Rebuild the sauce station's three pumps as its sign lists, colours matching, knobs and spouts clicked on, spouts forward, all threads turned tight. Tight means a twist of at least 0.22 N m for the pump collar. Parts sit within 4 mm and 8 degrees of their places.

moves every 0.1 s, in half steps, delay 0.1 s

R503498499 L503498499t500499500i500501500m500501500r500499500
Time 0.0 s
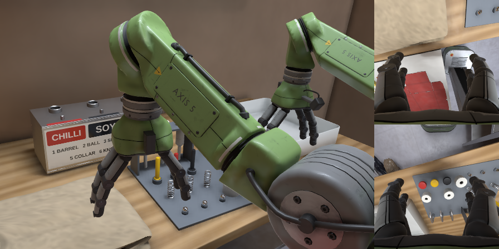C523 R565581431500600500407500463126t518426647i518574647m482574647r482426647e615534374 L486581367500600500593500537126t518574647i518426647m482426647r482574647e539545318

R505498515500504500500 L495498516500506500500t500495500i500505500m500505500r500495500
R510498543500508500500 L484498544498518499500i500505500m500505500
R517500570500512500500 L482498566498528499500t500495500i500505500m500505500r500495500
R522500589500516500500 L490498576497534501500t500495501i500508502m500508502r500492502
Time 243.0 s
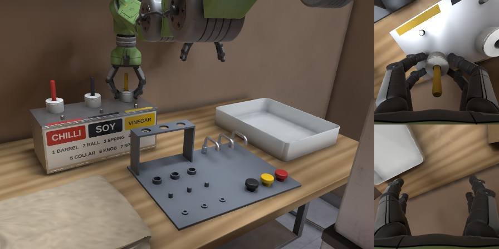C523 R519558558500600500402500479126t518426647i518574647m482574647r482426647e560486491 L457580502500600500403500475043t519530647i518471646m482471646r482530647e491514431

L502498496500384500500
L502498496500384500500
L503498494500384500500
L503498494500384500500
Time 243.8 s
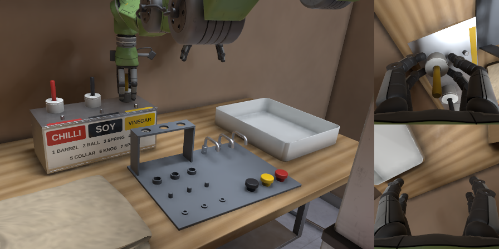C523 R519558557500600500402500479126t518426647i518574647m482574647r482426647e560487491 L457580502500600500535500406043t519530647i518471646m482471646r482530647e491509432

L502498496500384500500
L502496496501384501500
L502496496501384501500
L503498494500384500500
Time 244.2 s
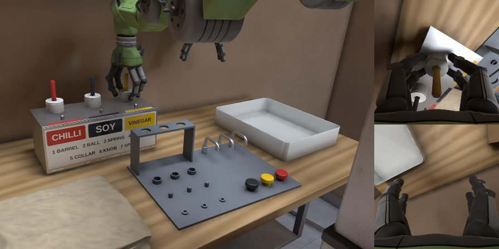C523 R519558558500600500402500479126t518426647i518574647m482574647r482426647e560486491 L457580502500600500593500463043t519530647i518471646m482471646r482530647e490505432

L502498496500384500500
L500498494500384500500t500497500i500502501m500502501r500497500
L500498494500384500500t500491500i500508501m500507501r500491500
L502498496501392501500t500497500i500502500m500502500r500498499
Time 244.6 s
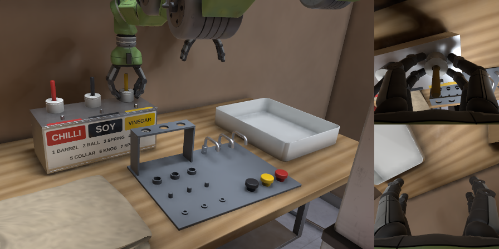C523 R519558557500600500402500479126t518426647i518574647m482574647r482426647e560486491 L457580502500600500594500534042t519529647i518471646m482471646r482529647e490501433

L502498496501430501500t500495499i500508498m500508498r500492498
Lt500493497i500512496m500512496r500488496
L503496494500496500500t500491497i500514496m500514496r500486496
hold
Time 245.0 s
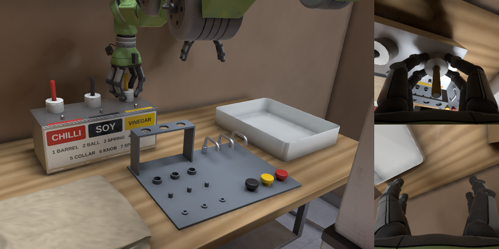C523 R519558557500600500402500479126t518426647i518574647m482574647r482426647e560486491 L457580502500600500565500576029t519522646i518477646m482477646r482522646e490501433

hold
hold
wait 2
L503496497501546499500
L503496497501592499500
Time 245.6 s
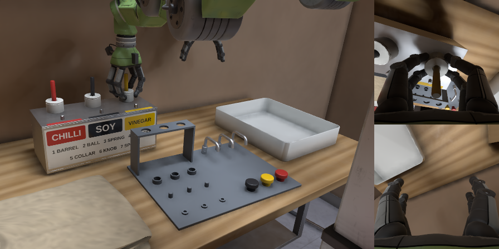C523 R519558558500600500402500479126t518426647i518574647m482574647r482426647e560486491 L457580502500600500565500576028t519522646i518478646m482477646r482522646e490501433

L503496494500614500500
L502496496501616501500
L502496496500618500500
L502496496500616500500
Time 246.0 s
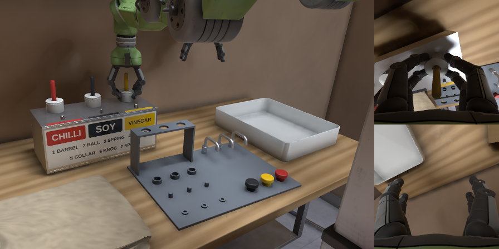C523 R519558558500600500402500479126t518426647i518574647m482574647r482426647e560486491 L457580502500600500599500514028t519522646i518478646m482477646r482522646e490505432

L502496496500616500500
L503496497501616499500
L502496496500616500500
L502496496500616500500
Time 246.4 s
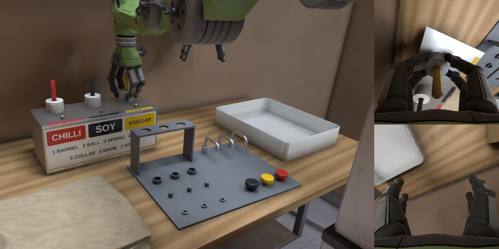C523 R519558557500600500402500479126t518426647i518574647m482574647r482426647e560486491 L457580502500600500576500436028t519522646i518478646m482478646r482522646e490508432

L503498497500616500500
L503496497501616499500
L503496494500616500500
L502498496500616500500
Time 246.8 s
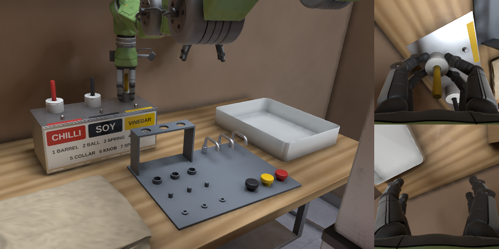C523 R519558557500600500402500479126t518426647i518574647m482574647r482426647e560486491 L457580502500600500504500400028t519522646i518478646m482478646r482523646e490511431

L502498496500616500500
L502496496500616500500
L502496496500616500500
L503498494500618500500m500509497r500486496
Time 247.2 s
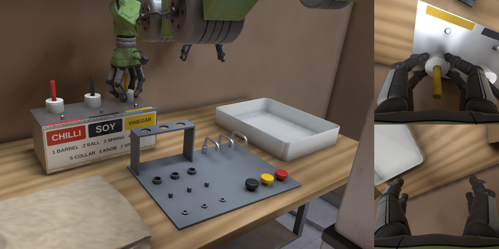C523 R519558557500600500402500479126t518426647i518574647m482574647r482426647e560486491 L457580502500600500429500430028t519521646i518478646m482479646r482523646e490514431

L503498494500618500500
L503498494500612500500
L502498496500574500500
hold
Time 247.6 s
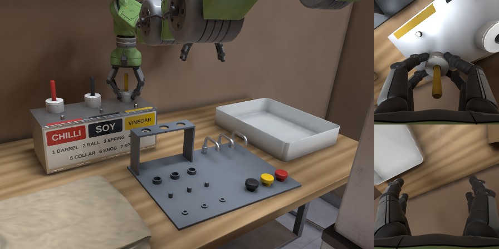C523 R519558558500600500402500479126t518426647i518574647m482574647r482426647e560486491 L457580502500600500400500502027t521520645i518478646m482480645r482522646e491516431

Lt497497499i501512496m501510497r501486496
L503498497500504500500i501512496m501510497r501485495
Lt499497499i501509497m501507498r501488496
L503496497t500499499i500503499m500502499r500496499
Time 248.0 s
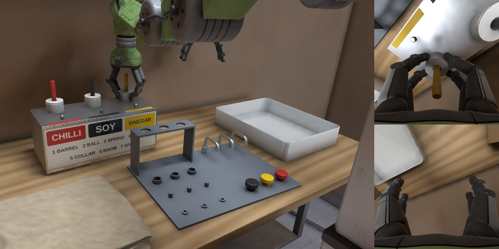C523 R519558557500600500402500479126t518426647i518574647m482574647r482426647e560486491 L457580502500600500401500515026t520520645i518478646m482479645r482523646e491516431

Lt501500500i500499500m500499500r500501500
Lt500501500i500499500m500498500
Lt500501500i500499500m500498500r500502500
L502496496t499502500i500498500m500498500r500502500
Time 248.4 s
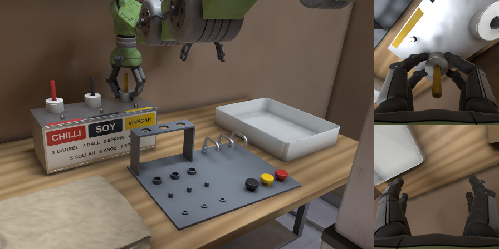C523 R519558557500600500402500479126t518426647i518574647m482574647r482426647e560486491 L457580502500600500401500516030t521522646i518476646m482477646r482525646e491516431

Lt499506500i500495500m500494500r500505500
Lt498507500i500495500r500505500
Lt498506501m500495501r500503500
hold
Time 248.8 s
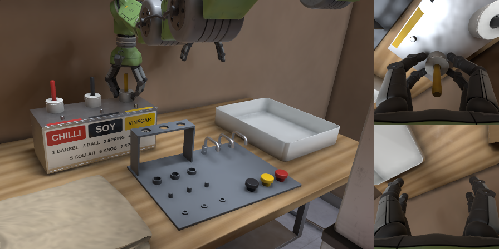C523 R519558557500600500402500479126t518426647i518574647m482574647r482426647e560486491 L457580502500600500401500516039t520527646i518472646m482473646r482529646e491516431

hold
hold
L502498493
hold
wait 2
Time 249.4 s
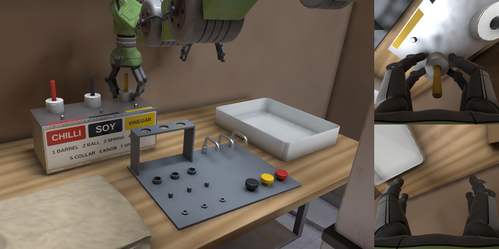C523 R519558557500600500402500479126t518426647i518574647m482574647r482426647e560486491 L457580501500600500401500516044t518530647i518470646m482470647r482530646e491516431

L502468496e497476503
L502436496t500502500i500498500m500498500r500502500
L502412496
L506414492501502499500i500498500
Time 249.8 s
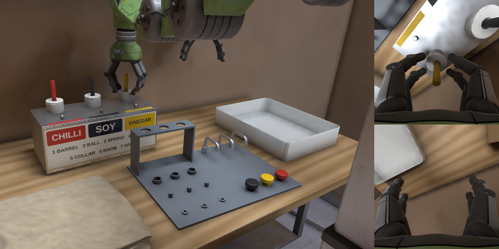C523 R519558558500600500402500479126t518426647i518574647m482574647r482426647e560485492 L457573502500600500401500516044t518531647i518470646m482470647r482530646e491513431

L518420490501506499500
L533440483501510499500
L559460473501514499500
L581472464504516499500
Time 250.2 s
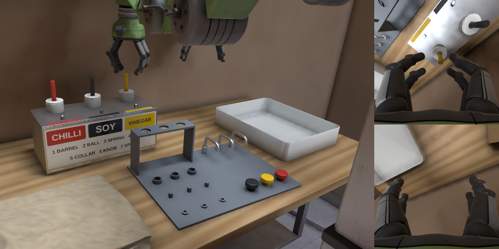C523 R519558557500600500402500479126t518426647i518574647m482574647r482426647e560486492 L460558500500600502402500520048t518532647i518468646m482468647r482531646e492510429

L596486457504518499500
L603498456503520497500
L604508454504520496500
L603514456504522496500
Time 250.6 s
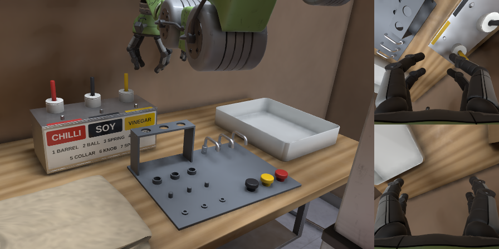C523 R519558558500600499402500479126t518426647i518574647m482574647r482426647e560486492 L476554494500600505405499530048t518532647i518468646m482468647r482532646e503516420

L601518457504522496500
L601522457503522494500
L600526456503524494500
L600528456503524494500
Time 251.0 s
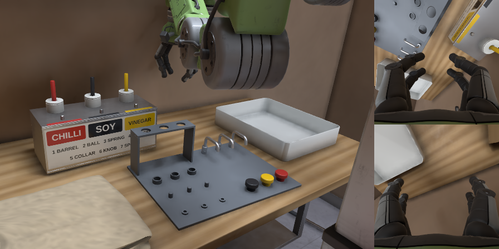C523 R519558557500600500402500479126t518426647i518574647m482574647r482426647e560486492 L500558484504600509411499546048t518532647i518468646m482468647r482532646e513523408

L600532456504524496500
L598534457506524495500
L598536457505524493500
L596536457505524493500
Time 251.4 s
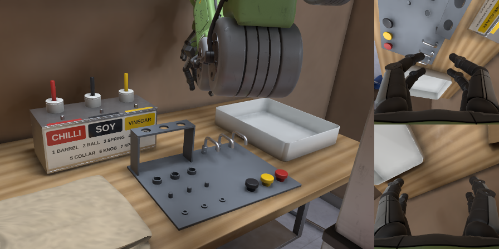C523 R519558557500600500402500479126t518426647i518574647m482574647r482426647e560486492 L518563477507599512419499559048t518532647i518468646m482468647r482532646e520531396

L594540458503524494500
L594542458503524494500
L593544459505524493500
L590546459505524493500
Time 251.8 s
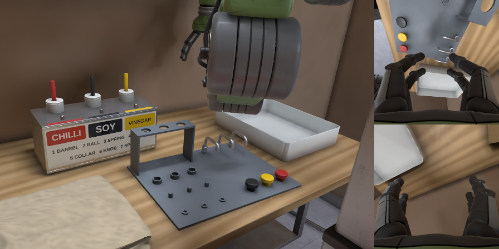C523 R519558557500600500402500479126t518426647i518574647m482574647r482426647e560486492 L540572468513598513432499573048t518532647i518468646m482468647r482532646e524537387

L590548459505524493500
L587552459503522492500
L584556462502520493500
L580562463503520494500
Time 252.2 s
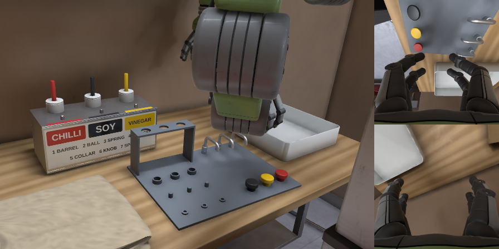C523 R519558557500600500402500479126t518426647i518574647m482574647r482426647e560486492 L559582459520597514445499584048t518532647i518468646m482468647r482532646e526543380

L574568466503520494500
L564572469503518494500
L545568478503514494500
L525558486502510496500
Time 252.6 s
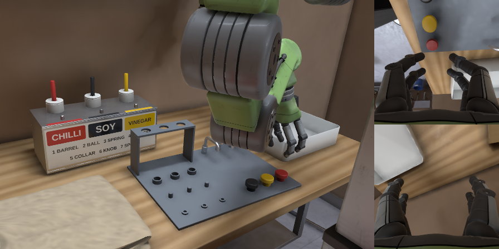C523 R519558557500600500402500479126t518426647i518574647m482574647r482426647e560486492 L575596453524596512457500590048t518532647i518468646m482468647r482532646e527548376

L509532495502506496500
hold
L499500499
hold
